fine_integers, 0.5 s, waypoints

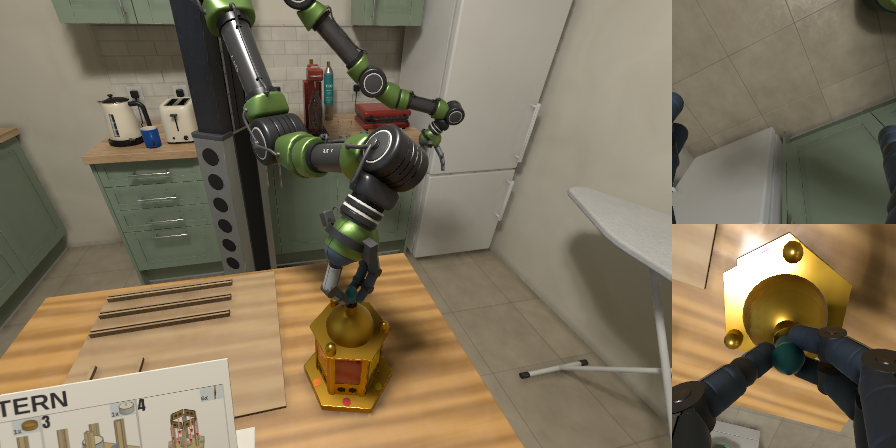R 506 -588 1093, 0 3 -100, 56 83 2, 7, tips 0 -13 145, 12 12 146, -12 11 146. L 568 399 953, 0 0 -100, -100 0 0, 126, tips 0 75 145, 12 -74 147, -12 -74 147. Base. Camera 601 -964 1484, -26 80 -54, 95 31 1
50644,-58798,109274,-9195,-29951,-381,676,0,-1262,14502,1151,1154,14574,-1151,1093,14589,56759,39880,95304,22200,-22228,-33,12610,0,7519,14543,1152,-7409,14653,-1151,-7409,14653,0,0,0

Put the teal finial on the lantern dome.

50658,-58762,108274,-9192,-29951,-381,0,0,182,13916,1152,-94,14004,-1151,-173,14028,56801,39900,95290,22205,-22233,-41,12610,0,7519,14542,1152,-7410,14652,-1152,-7410,14652,10,10,2
